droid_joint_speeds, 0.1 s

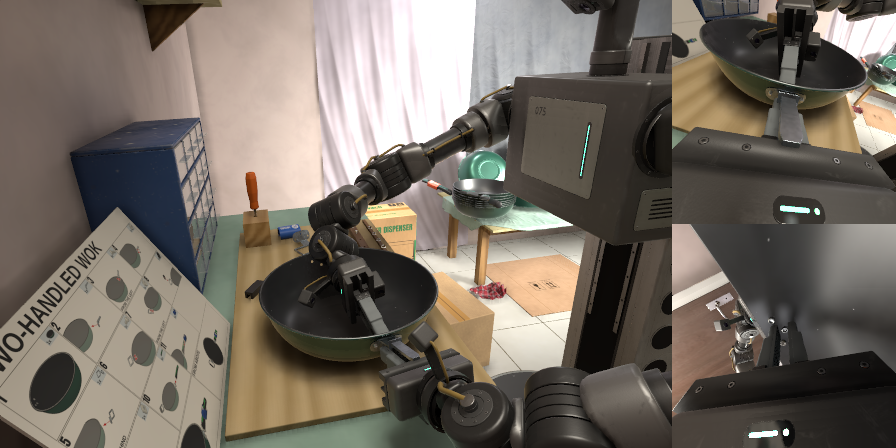R joints 68 -3 -76 54 -42 29 -36, 553 216 76, -19 93 -32, -11 -35 -93, 12. L joints 76 60 -109 92 4 43 -115, 546 249 66, 19 -95 -24, -98 -20 0, 7. Torso joints 596. Base. Camera 695 733 475, -14 -92 -36, -98 17 -5

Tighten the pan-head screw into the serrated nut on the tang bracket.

[0.00, 0.04, 0.00, 0.02, -0.01, 0.02, -0.01, 0.80, 0.00, 0.00, 0.00, 0.00, 0.00, 0.00, 0.00, 1.00, 0.000, 0.000, 0.000, 0.00]
